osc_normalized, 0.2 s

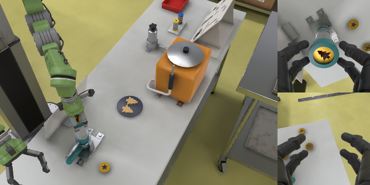R 668 -307 275, 79 -4 -61, -5 -100 0, 66, tips 18 -41 147, 18 41 147, -18 41 147, -18 -41 146. L 587 -49 230, 1 1 -100, 92 -39 0, 55, tips 19 36 147, 18 -36 147, -18 -36 147, -18 35 147. Base. Camera 1144 -365 1187, -38 48 -80, 78 62 0

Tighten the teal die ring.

[0.000, 0.000, 0.000, 0.000, 0.000, 0.000, -0.05, 0.000, 0.000, 0.000, 0.000, 0.000, 0.000, 0.000, 0.000, 0.000, 0.000, 0.000, 0.000, -0.003, -0.003, 0.001, -0.007, -0.003, 0.663, 0.12, 0.000, 0.000, 0.000, 0.000, 0.000, 0.000, 0.000, 0.000, 0.000, 0.000, 0.000, 0.000, 0.000, 0.000, 0.000]
